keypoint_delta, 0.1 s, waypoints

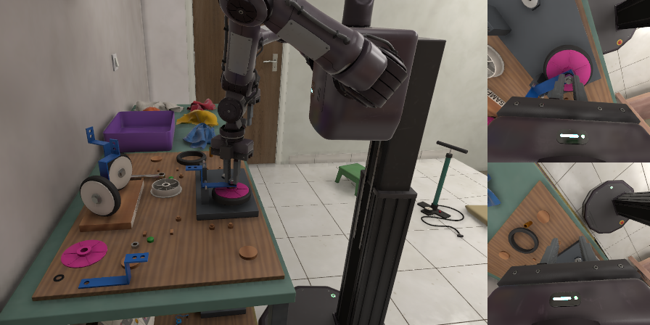R 5 347 1173, 0 100 0, 90 0 -45, 41. L -25 427 860, 0 100 0, 92 0 -40, 16. Base. Camera 531, 1 40 92, 100 -2 0

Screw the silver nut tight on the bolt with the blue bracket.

R501500500499501500499500500 L499499500484500502518500498 B500500500
